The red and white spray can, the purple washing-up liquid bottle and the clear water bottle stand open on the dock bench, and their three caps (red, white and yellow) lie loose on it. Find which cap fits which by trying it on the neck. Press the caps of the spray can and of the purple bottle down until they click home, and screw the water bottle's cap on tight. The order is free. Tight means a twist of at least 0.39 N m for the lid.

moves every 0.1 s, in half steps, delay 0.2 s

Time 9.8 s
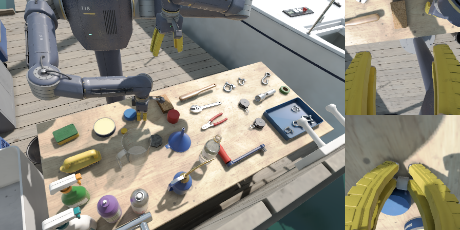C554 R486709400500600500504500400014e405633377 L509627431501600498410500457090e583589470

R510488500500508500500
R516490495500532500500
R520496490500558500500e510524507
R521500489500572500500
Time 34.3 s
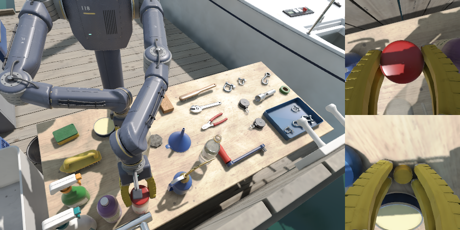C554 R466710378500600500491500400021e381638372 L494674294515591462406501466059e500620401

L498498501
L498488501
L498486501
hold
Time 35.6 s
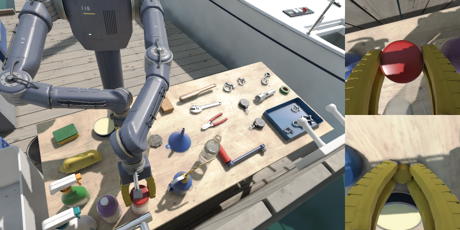C554 R466710378500600500491500400018e381638372 L493674294514591462406500466059e501619401

hold
hold
L500496500
L500478500
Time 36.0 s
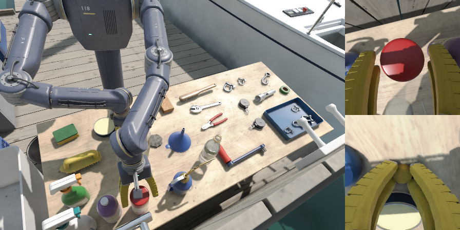C554 R466710378500600500491500400018e381638372 L493674294514591462406500466079e501619401

L501456502500500500511
L515448513496502498500
L531450527493506498500
R500502500 L542452535493506498500e612480530
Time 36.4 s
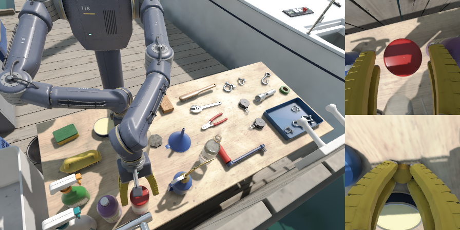C554 R466710378500600500491500400018e381638372 L493668294514591462406500467079e502617401

L548462546490508497500
L558474556488510497500
L571480566485510497500
L577478574483512498500
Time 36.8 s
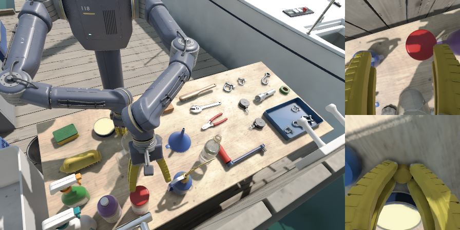C554 R466710378501600500491500400018e381638372 L503658303515588454404501472090e525612408

L585476581480514497500
L590476584480516497500e629516605
L589476586480516497500
L589474583479516499500
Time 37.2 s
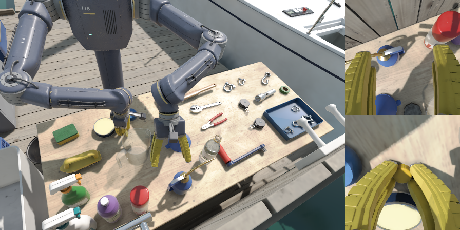C554 R466710378500600500491500400018e381638372 L522652322512578439402501482090e561612431

L589474583479514499500
L590474584479514499500
L589476586480514500500
L589478586480516500500
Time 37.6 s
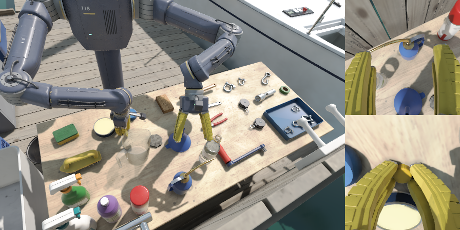C554 R466710378500600500491500400018e381638372 L539647338506569428400500492090e577615451

L586488583480516500500
L581514576481514502500
L567540564484510502500
L546564543488508501500
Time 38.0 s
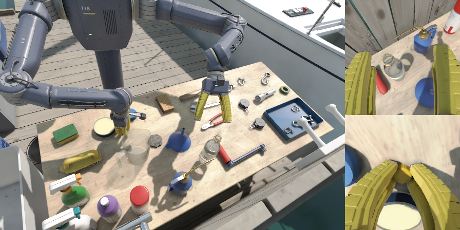C554 R466710378500600500491500400018e381638372 L557644357498557418400500503090e591620481

L525580523493506500500
L513588510
L505588504
L500590500
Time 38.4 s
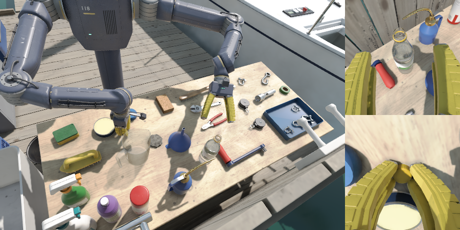C554 R466710378500600500491500400018e381638372 L566658366493550414400500508090e594626499

L500580500
L500544500
L500512500
hold
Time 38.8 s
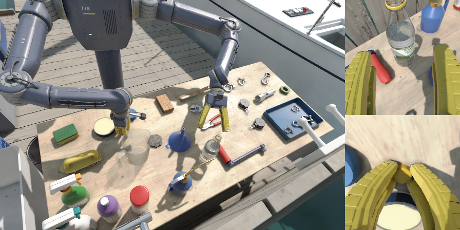C554 R466710378500600500491500400018e381638372 L566676366493550414400500508090e594633499

hold
L499518463
L497536427
L494546414
L495542425
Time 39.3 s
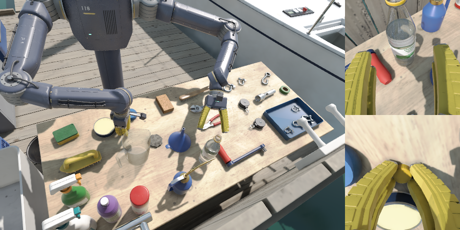C554 R466710378500600500491500400018e381638372 L566677363493550414400500508090e593634496

L496532442
L497522460
L500512480
hold
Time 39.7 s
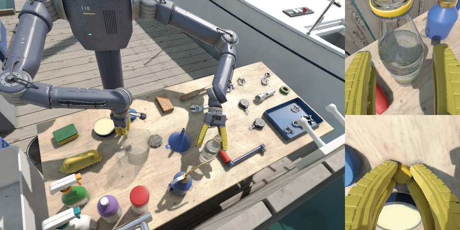C554 R466710378500600500491500400018e381638372 L565687346493550414400500508090e588641479

hold
L500500500500500500462
L500500500
hold
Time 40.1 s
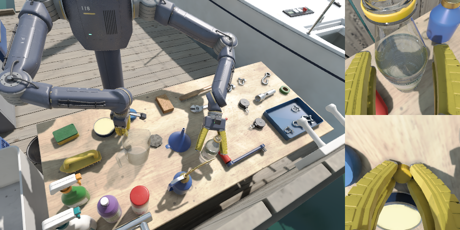C554 R466710378500600500491500400018e381638372 L565688344493550414400500508090e588642478

hold
hold
hold
hold
hold
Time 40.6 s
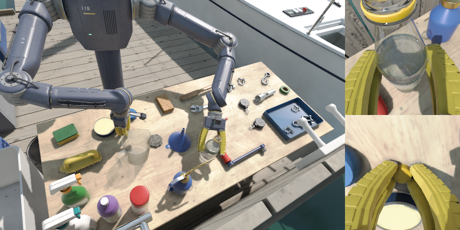C554 R466710378500600500491500400018e381638372 L565688344493550414400500508065e588642478

hold
hold
hold
L501480502
